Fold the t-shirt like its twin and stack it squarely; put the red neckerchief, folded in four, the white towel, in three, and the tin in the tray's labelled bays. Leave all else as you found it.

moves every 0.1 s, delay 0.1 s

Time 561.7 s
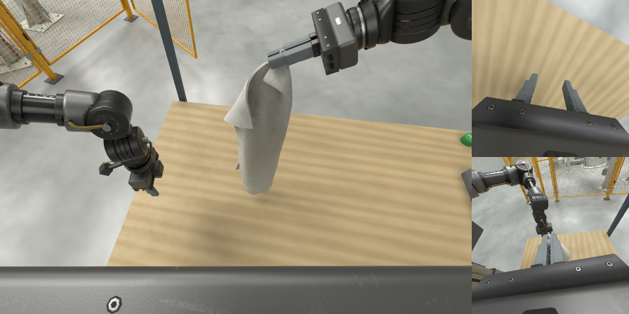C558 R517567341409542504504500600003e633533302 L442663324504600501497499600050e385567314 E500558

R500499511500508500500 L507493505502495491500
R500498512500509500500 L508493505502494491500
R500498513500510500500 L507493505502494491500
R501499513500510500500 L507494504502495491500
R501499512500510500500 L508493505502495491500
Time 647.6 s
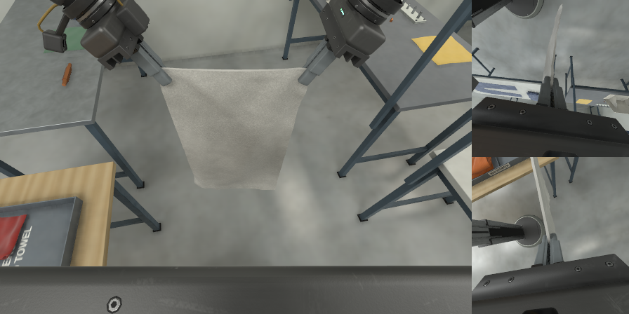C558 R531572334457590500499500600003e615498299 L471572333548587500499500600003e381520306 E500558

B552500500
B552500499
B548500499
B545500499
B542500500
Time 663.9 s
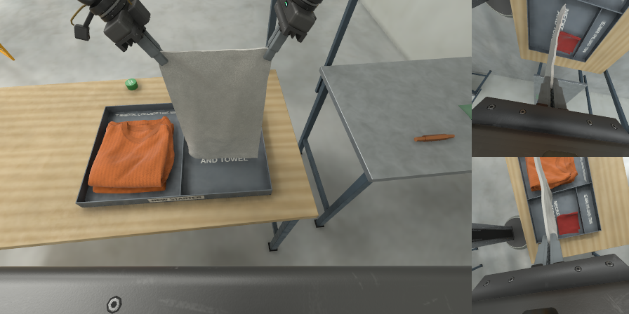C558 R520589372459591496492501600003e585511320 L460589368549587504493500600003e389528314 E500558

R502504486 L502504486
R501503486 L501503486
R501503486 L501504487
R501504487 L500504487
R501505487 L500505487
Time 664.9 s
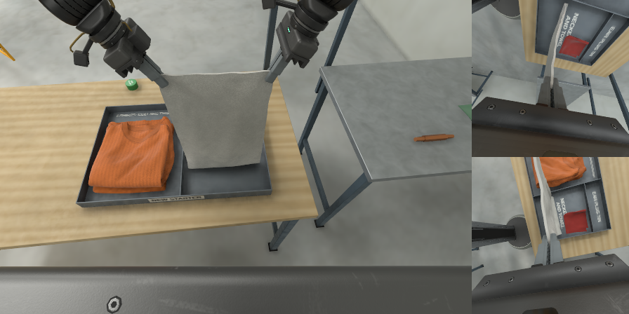C558 R521595360459591496493500600003e594511319 L461595355549587503493501600003e381533311 E500558

R500503495 L500503496
R500501497 L500501497
hold
hold
hold
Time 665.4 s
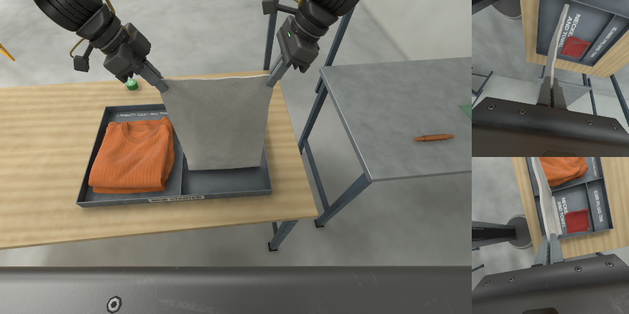C558 R521595359458591496492501600003e595512318 L461595354549587503493501600003e380534310 E500558

hold
hold
hold
hold
hold
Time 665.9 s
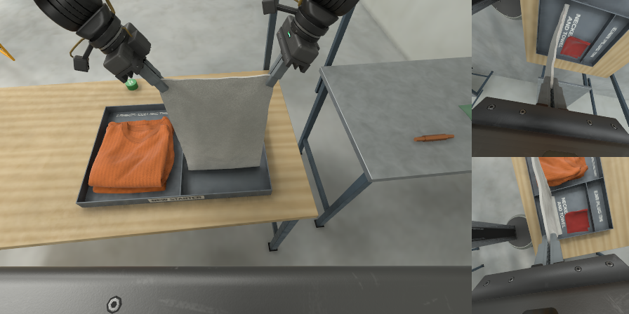C558 R521595359458591496492501600003e595512318 L461595354549587503493501600003e381534310 E500558

hold
hold
hold
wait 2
R500499500 L500499501
R500497501 L500497502
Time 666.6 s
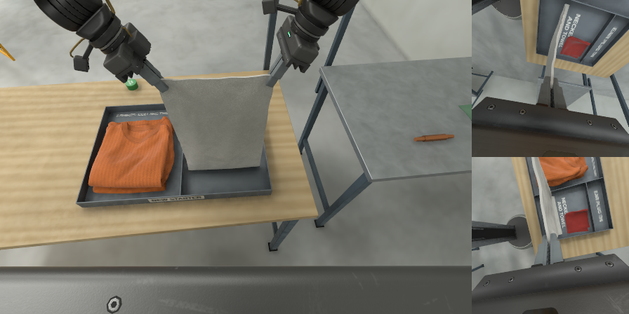C558 R521595359458591496492501600003e595512318 L461595354549587503493501600003e381533310 E500558

R500496503 L500496503
R500495504501500501500 L500495504501500500500
R500494505 L500494506
R500492506 L500492507
R499492506 L500492507
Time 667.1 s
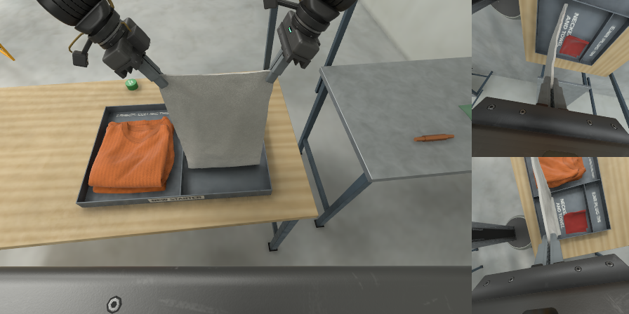C558 R521593361458591497493500600003e594511318 L460593357549587504493500600003e382532311 E500558

R499494507 L500493506
R499494507 L499494507
R500494508 L499495508
R500495508 L499495509
R500495509 L500495509
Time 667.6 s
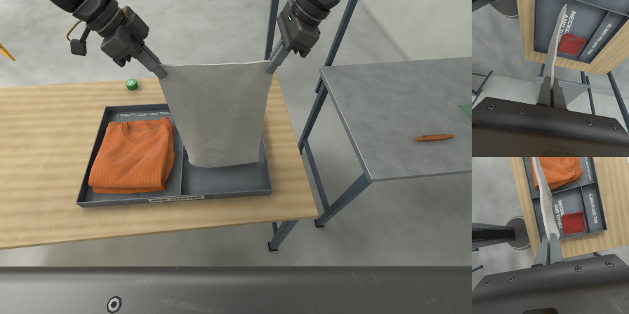C558 R520589365458591497493500600003e592510318 L460589361549587503493500600003e384530312 E500558

R500496509 L500495509
R500497509 L500496509
R499498509 L499498509
R499498509 L499499509e506494502
R499499509 L499499509
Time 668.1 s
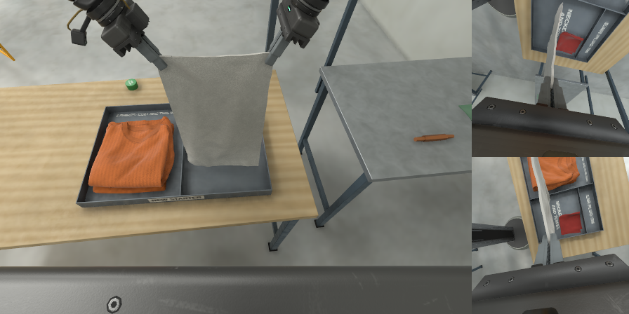C558 R520588370458591497493500600003e588510319 L460588366549587503493500600003e388528314 E500558

R500499509 L500499510
R500500509 L500499510
R499500510 L500500510
R499500509 L499500508
R500500507 L499500507
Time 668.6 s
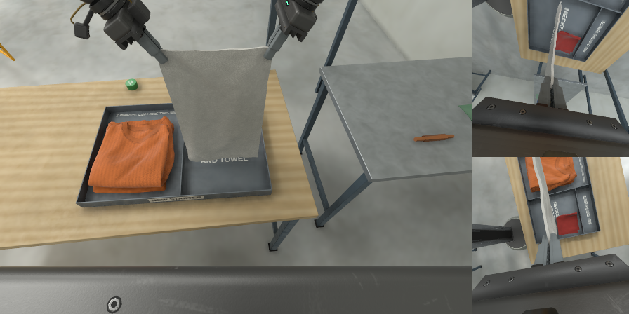C558 R520588375458591497493500600003e584511321 L460588371549587503493500600003e391527315 E500558

R500500505 L499500505
R500499504 L500499503
L501499502
R500500500
L500500500
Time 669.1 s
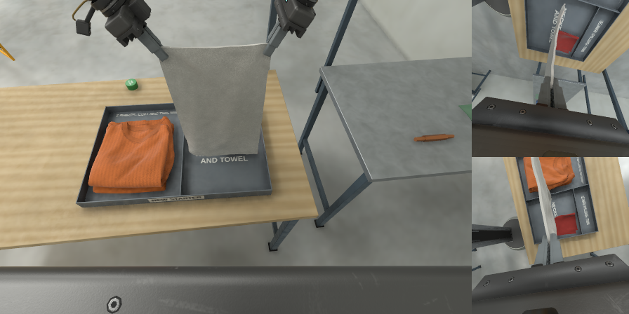C558 R520588377458591497493500600003e583512321 L460587373549587504493500600003e393526316 E500558

hold
hold
hold
hold
hold
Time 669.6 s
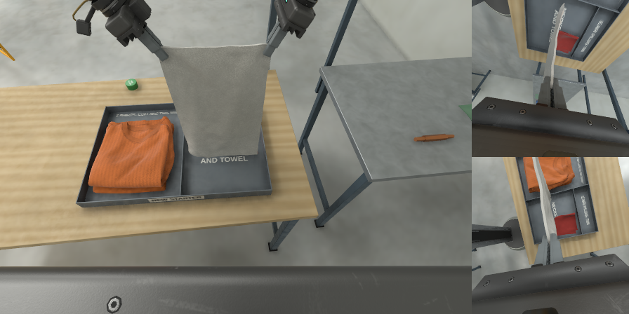C558 R520588377458591497493500600003e583512321 L459588373549587504493500600003e393527316 E500558

R500501499 L500501499
R500503498 L500503498
R500505496 L500505496500500501500
R500506494 L500506494
R501507492 L500507491
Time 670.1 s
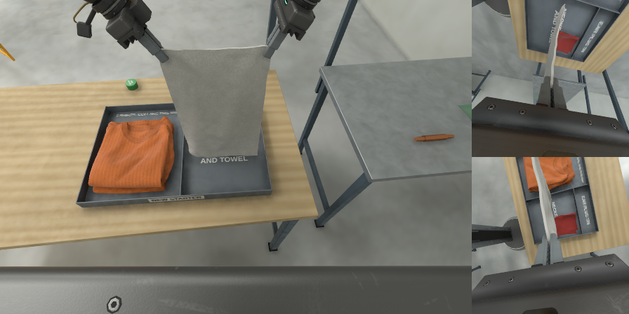C558 R520590375458591497493500600003e584512321 L459590371548588504493500600003e392528316 E500558

R501507490 L501508489
R501507488 L500508488
R501507487 L500508488
R500507488 L501507488
R501508488 L501507488
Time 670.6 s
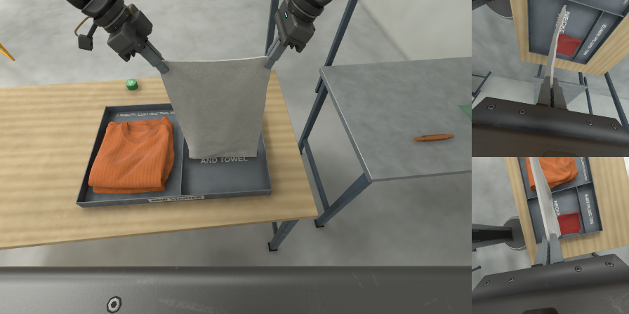C558 R520593370458591497493500600003e588513321 L460593366548588504493500600003e387531314 E500558

R501508488 L501508489
R501508489 L501508489
R501508489 L500508489
R501509489 L500509489
R500508490 L500508490
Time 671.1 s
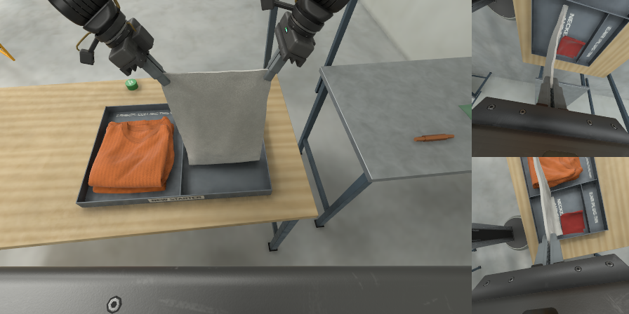C558 R520598365458591497493500600003e593515320 L460598360548588504493500600003e383534312 E500558

R500506492 L500506492
R500505494 L501504494
R501504495 L501504496
L500502498
hold
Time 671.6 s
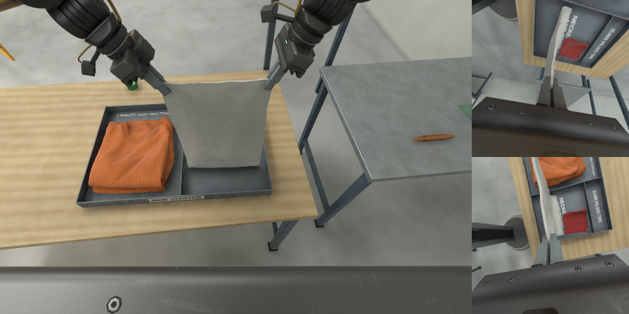C558 R521601361458591497493500600003e594516320 L460601357548588504493500600003e382536312 E500558

hold
hold
hold
hold
hold
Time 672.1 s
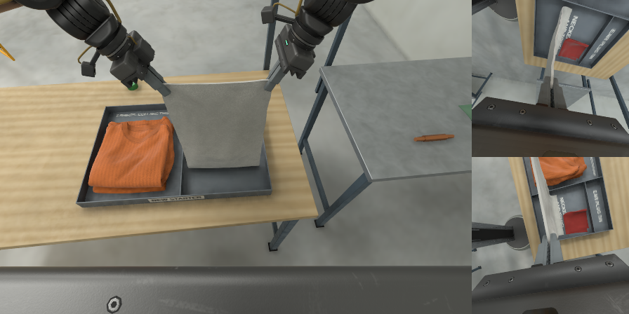C558 R521601361458591497493500600003e594516320 L460601357548588503493500600003e382536312 E500558

hold
hold
hold
hold
hold
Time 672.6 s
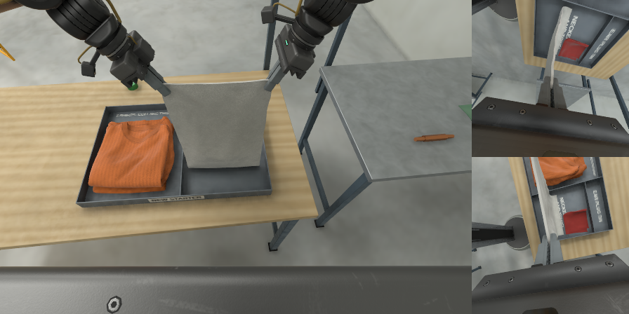C558 R521601361458591497493500600003e594516320 L460601357548588503493500600003e382536312 E500558

hold
hold
hold
hold
hold
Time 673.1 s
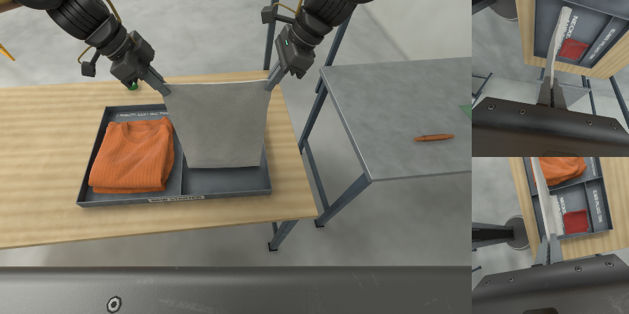C558 R521601361458591497493500600003e594516320 L460601357548588503493500600003e382536312 E500558

hold
hold
hold
hold
hold
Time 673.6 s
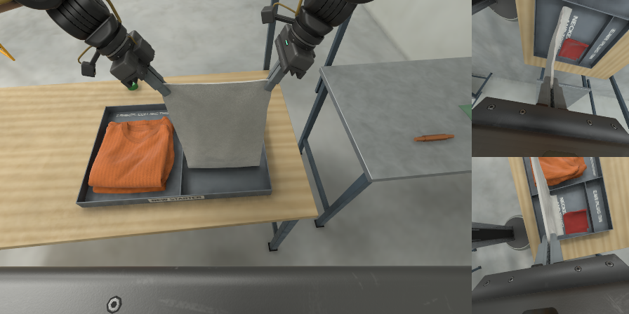C558 R521601361458591497493500600003e594516320 L460601357548588503493500600003e382536312 E500558

hold
R500501498 L500501497
R500503496 L501503495
R500506493 L501506493
R500508491 L501508492
R501510489 L500510489
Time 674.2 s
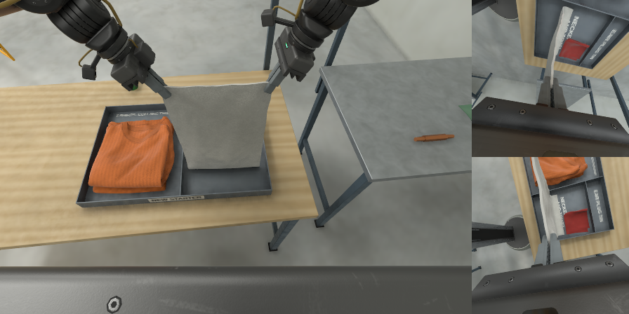C558 R521603359458591497493500600003e595517320 L460603355548588503493500600003e381538311 E500558

R501510488 L500510488
R501511487 L501511487
R501512487 L501512487
R501512487 L501512487
R501512487 L501512487e496505497
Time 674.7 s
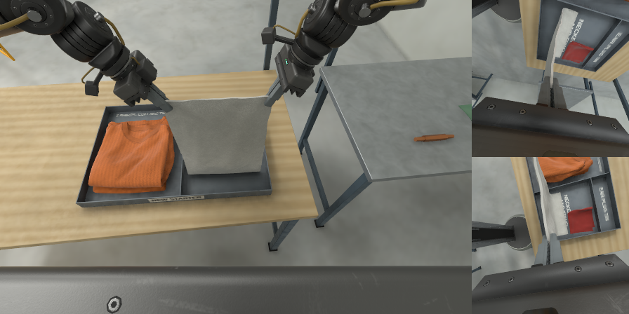C558 R521609353458591497493500600003e599520321 L461608349548588504493500600003e378542309 E500558

R500511487 L501512486e494503496
R501512486499500500500e503504500 L501511487e495506496
R501512486 L500512487e495509497
R501511487 L501511487e494507497
R501512487 L501512486499499499500
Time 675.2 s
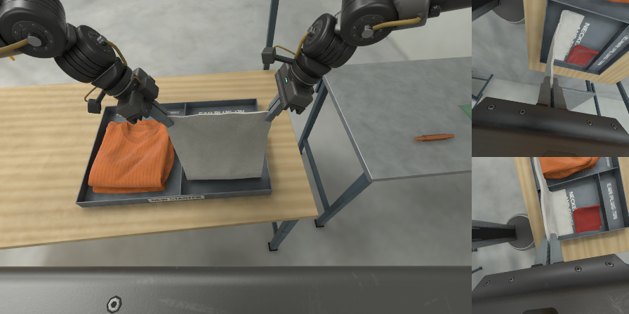C558 R521615345458591497493500600003e600523321 L461615341548588504493500600003e375545308 E500558

R501512487 L501512487
R500511487 L501511487
R500512487 L501512487
R501512487 L501512487
R501512488 L500512488
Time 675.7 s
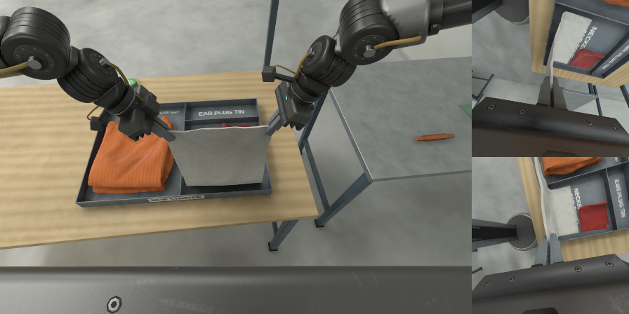C558 R522621339458591497493500600003e602526321 L462621334549587503492501600003e373549306 E500558

R501512491 L500512491
R501513495 L500513495
R500514501 L500513502
R500514507 L500514507
R499513511 L500513511
